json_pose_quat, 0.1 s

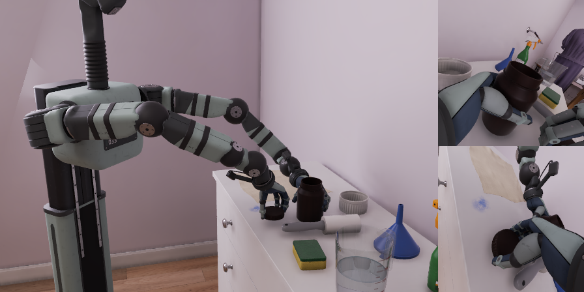R 567 148 902, 1 -1 -100, 21 98 0, 60, tips 13 4 105, 17 76 106, 3 78 105, -11 74 102. L 654 228 922, 17 -94 -30, -98 -18 0, 76, tips 12 3 105, 17 -89 103, 3 -82 106, -10 -85 102. Camera 1073 -959 1476, -50 81 -29, 85 52 -2
{"right": {"position": [0.567, 0.148, 0.902], "rotation": [0.004, 0.105, 0.994, -0.003], "gripper": 0.060, "thumb": [0.013, 0.004, 0.105], "index": [0.017, 0.076, 0.106], "middle": [0.003, 0.078, 0.105], "ring": [-0.011, 0.074, 0.102]}, "left": {"position": [0.654, 0.228, 0.922], "rotation": [0.379, 0.620, -0.516, 0.454], "gripper": 0.076, "thumb": [0.012, 0.003, 0.105], "index": [0.017, -0.089, 0.103], "middle": [0.003, -0.082, 0.106], "ring": [-0.010, -0.085, 0.102]}}

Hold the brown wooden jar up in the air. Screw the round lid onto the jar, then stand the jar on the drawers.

{"right": {"position": [0.563, 0.138, 0.941], "rotation": [-0.001, 0.031, 1.000, -0.003], "gripper": 0.046, "thumb": [0.014, 0.035, 0.100], "index": [0.017, 0.056, 0.105], "middle": [0.003, 0.068, 0.104], "ring": [-0.010, 0.068, 0.102]}, "left": {"position": [0.653, 0.224, 0.942], "rotation": [0.382, 0.618, -0.518, 0.452], "gripper": 0.059, "thumb": [0.010, -0.026, 0.106], "index": [0.017, -0.078, 0.106], "middle": [0.004, -0.068, 0.105], "ring": [-0.010, -0.078, 0.103]}}
